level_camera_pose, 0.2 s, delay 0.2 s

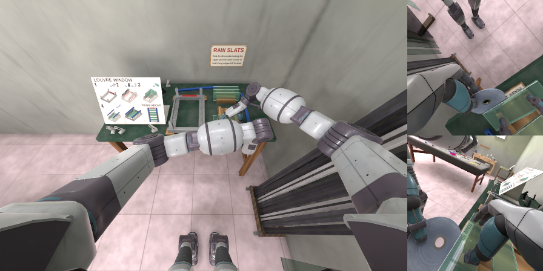R 175 678 558, -1 98 -20, -99 -3 -11, 87, tips 21 4 154, 34 111 155, 9 112 154. L 244 666 445, 14 60 79, -1 -80 60, 0, tips 17 -50 152, 35 -66 154, 8 -68 156. Base. Head 0 54. Camera 728, 0 81 58, 100 0 0
R544669389499598480401497489087t500500500i500500500m500500500 L561666361514560579499420560000t500500500i500500500m500500500 B500500500 E500500

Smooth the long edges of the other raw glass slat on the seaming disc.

R544675388498597477401495489072t502505500m500501501 L559665347515563576501423564000t502474489i496512495m499516491
